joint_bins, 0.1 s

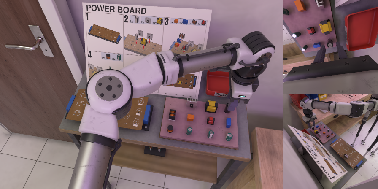R joints -25 105 99 71 -107 -86 -153, 854 -112 67, 1 0 -100, 95 31 1, 36. Torso joints 612. Camera 376 -95 675, 49 33 -80, 49 -87 -6

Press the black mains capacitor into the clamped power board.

127 128 128 129 128 128 128 83 128
